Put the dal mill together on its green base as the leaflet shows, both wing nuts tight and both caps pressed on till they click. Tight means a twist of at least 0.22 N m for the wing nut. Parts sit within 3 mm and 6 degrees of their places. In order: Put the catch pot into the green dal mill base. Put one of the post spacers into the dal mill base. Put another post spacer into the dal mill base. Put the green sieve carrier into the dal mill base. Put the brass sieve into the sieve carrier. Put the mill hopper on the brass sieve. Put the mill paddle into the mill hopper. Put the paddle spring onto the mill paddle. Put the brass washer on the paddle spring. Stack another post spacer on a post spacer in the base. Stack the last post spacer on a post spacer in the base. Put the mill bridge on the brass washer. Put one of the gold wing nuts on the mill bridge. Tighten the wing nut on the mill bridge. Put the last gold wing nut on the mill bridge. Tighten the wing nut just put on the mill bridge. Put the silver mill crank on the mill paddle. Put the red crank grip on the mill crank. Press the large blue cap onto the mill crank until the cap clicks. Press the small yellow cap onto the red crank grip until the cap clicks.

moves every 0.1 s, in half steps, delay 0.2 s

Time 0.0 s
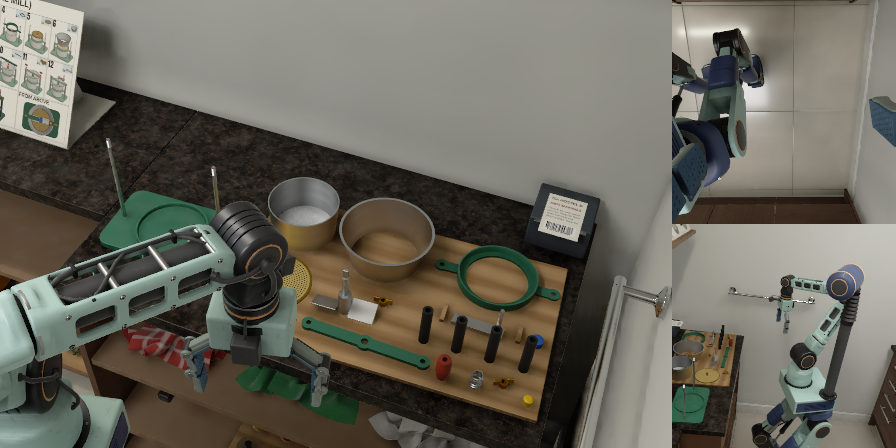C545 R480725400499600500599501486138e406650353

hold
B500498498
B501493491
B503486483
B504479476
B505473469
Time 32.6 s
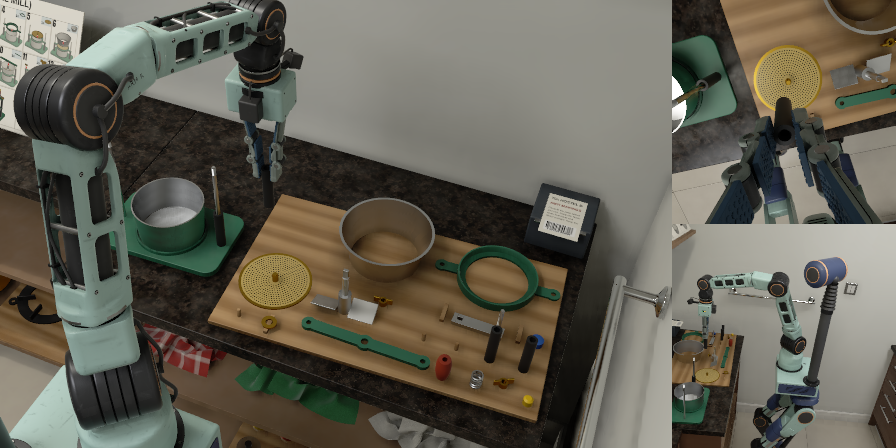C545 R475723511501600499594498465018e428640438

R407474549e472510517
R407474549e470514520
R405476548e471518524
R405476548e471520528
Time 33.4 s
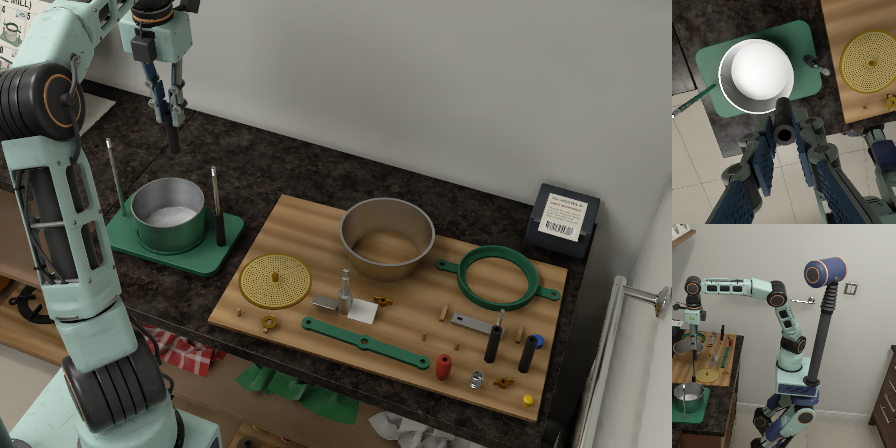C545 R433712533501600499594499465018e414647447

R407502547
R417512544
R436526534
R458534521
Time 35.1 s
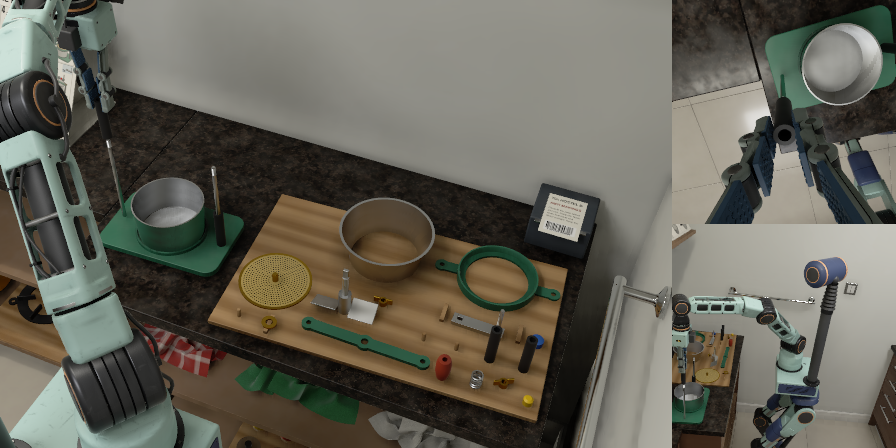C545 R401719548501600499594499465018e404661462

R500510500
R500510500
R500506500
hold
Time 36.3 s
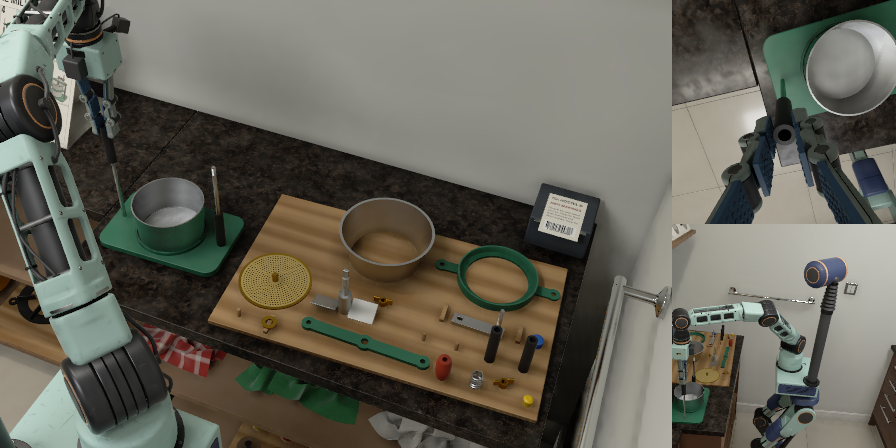C545 R401735548501600499594499465018e401663462

R500586500
R498578500
R498566500
R498552500500500500500
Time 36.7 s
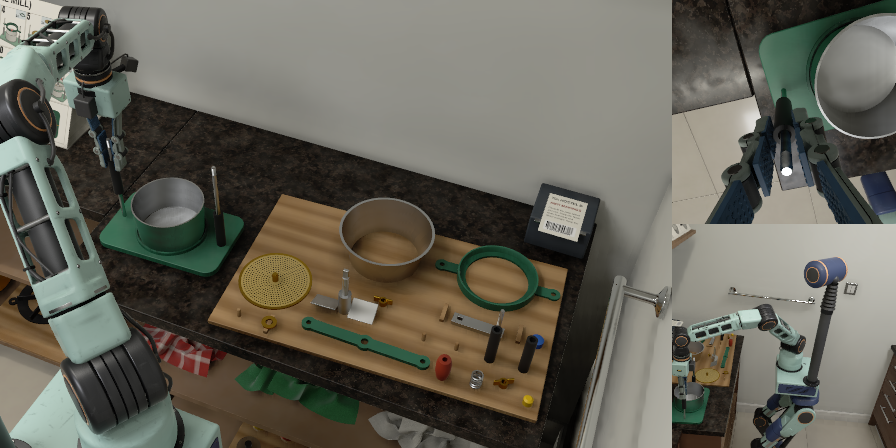C545 R401756548500600499594500465018e398666464

R498542500
R498528500
R498516500
R500506500
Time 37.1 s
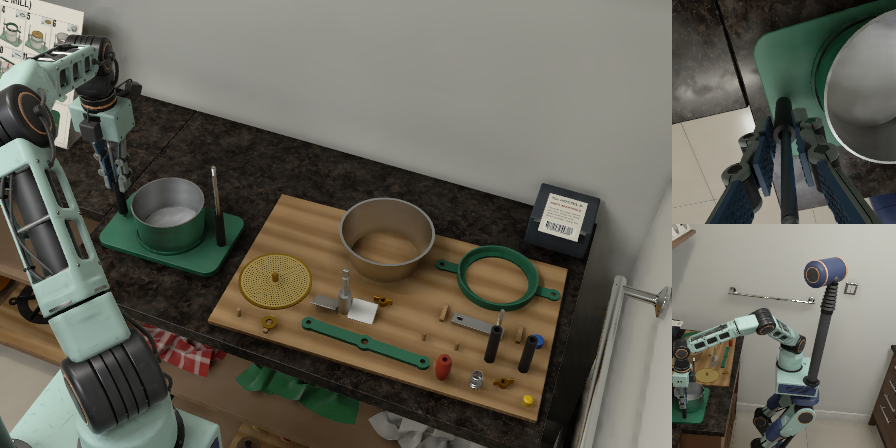C545 R401768548500600498594499465018e396670466

hold
hold
R498502500500500500514
R498502500500500500512
hold
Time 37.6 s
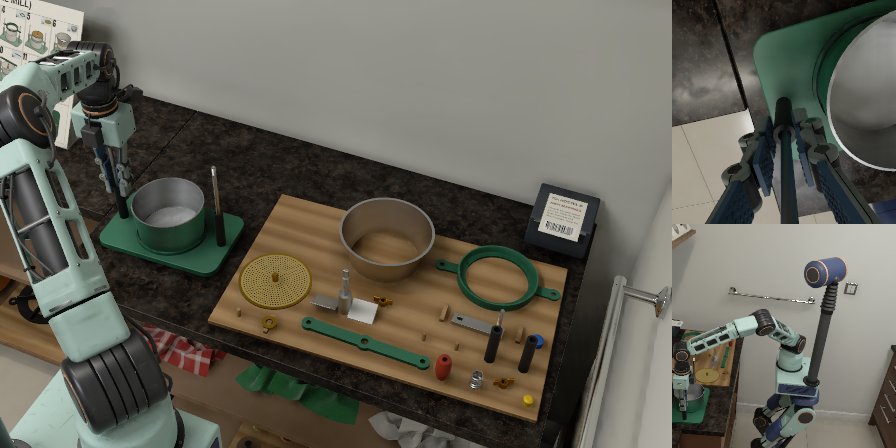C545 R401770548500600498594499465018e396671467

hold
R502486500
R502464500
R502436500500498500500e503482488
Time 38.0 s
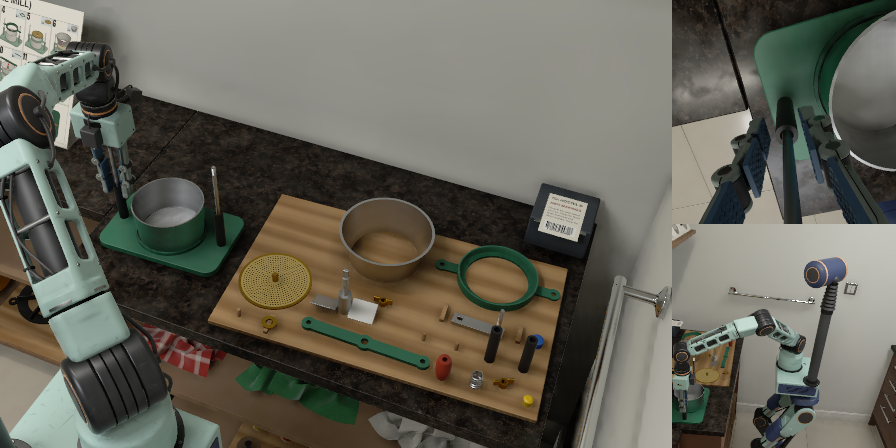C545 R401770548500600498594499465030e396671467

R502412500500494500500
R502398500500492500500
R508392499500490500500
R510394499500490500500
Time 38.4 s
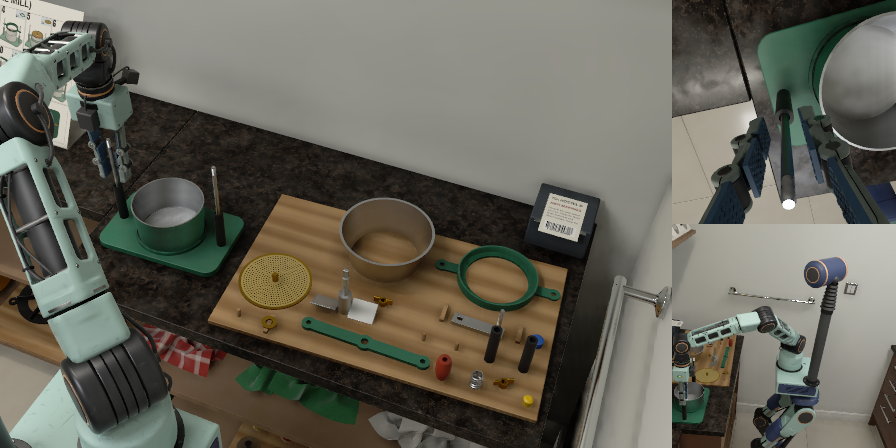C545 R401757548500600499594500467030e397666464

R512392497498490500500
R515392494498490500500
R523396493500490500500e522490499
R539404489500490500500e524488497
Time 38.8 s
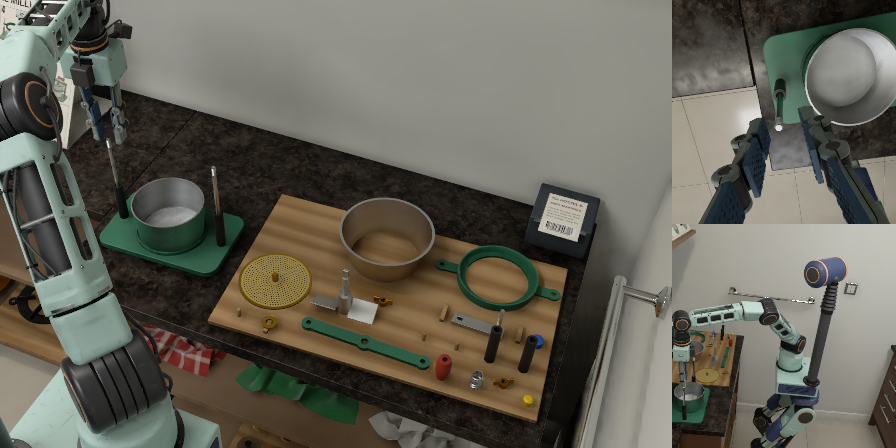C545 R403733548500600499597500474030e403660461

R556416483498490498500
R576450479498490500486
R591496473500488500500
R597528472500488500500
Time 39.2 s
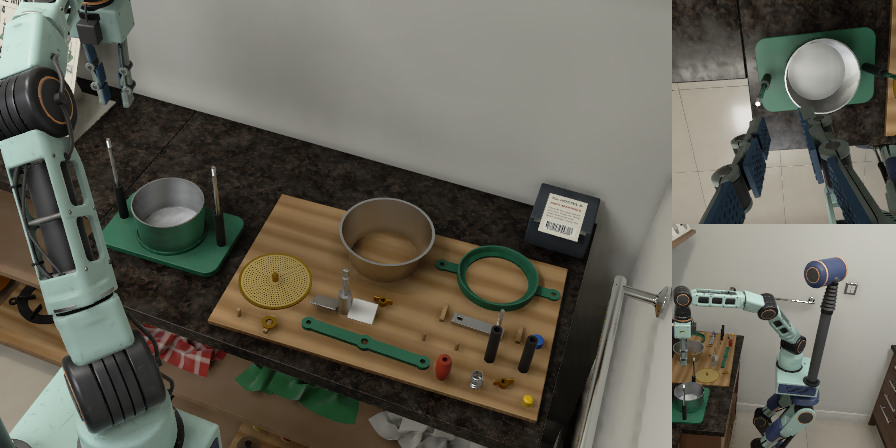C545 R411712545500600499598499482030e409657460

R599538470500490498500
R599540472498490498500
R599538472500490500500
R597538472500490500500e525490493
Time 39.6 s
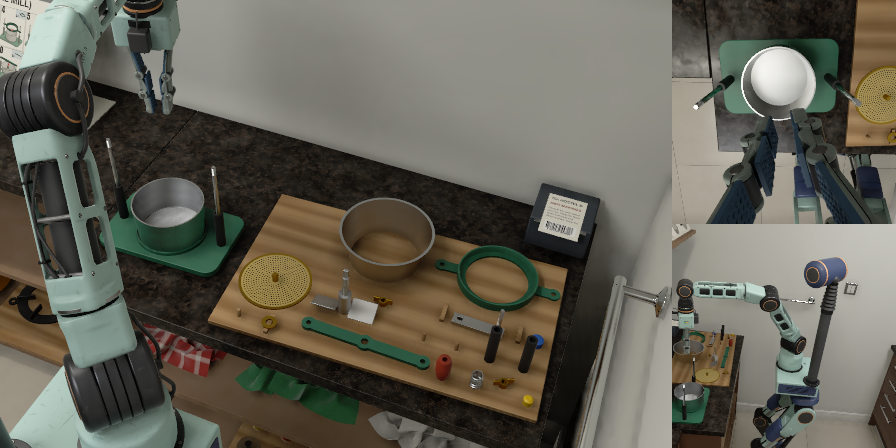C545 R432715540500600499599500490016e416650454

R599538470500490498500e524494497
R597540472500488498500e528496501
R599540472500488498500e533498504
R599540470500490500500e533502508
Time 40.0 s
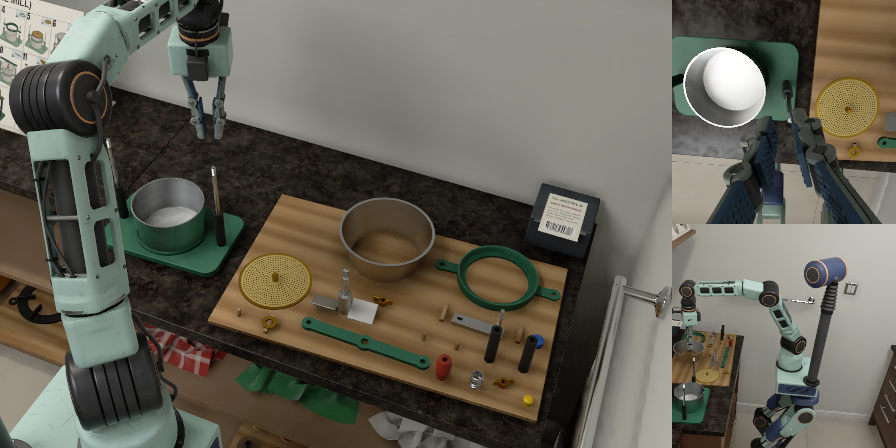C545 R454723533500600499600500498016e422648452

R597540470500490500500
R597540470500490498500
R597538472500490498500
R597538472500490498500
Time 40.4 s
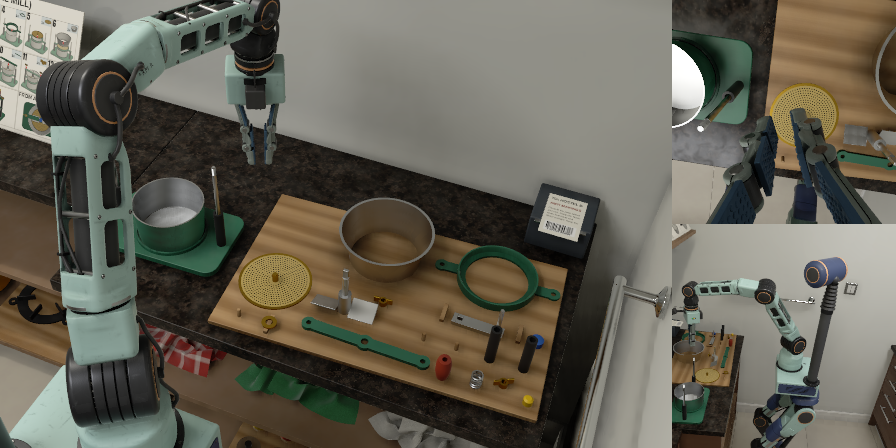C545 R476732527499600499600501506016e430648454

R599540472500490498500
R599540470500490500500e547522521
R597540470502490500500e549524522
R597538472502490500500
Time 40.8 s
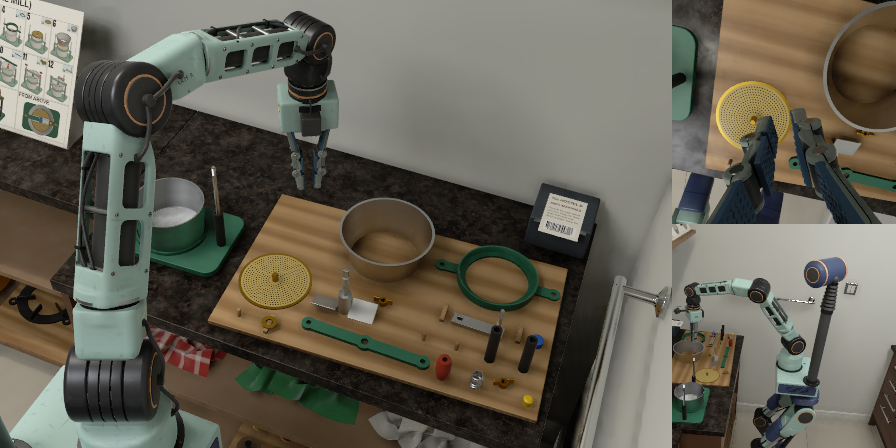C545 R497741521500600499599500514016e440651458

R599538472500488498500
R599540470500488498500
R595540471500490500500
R597538470502490500500
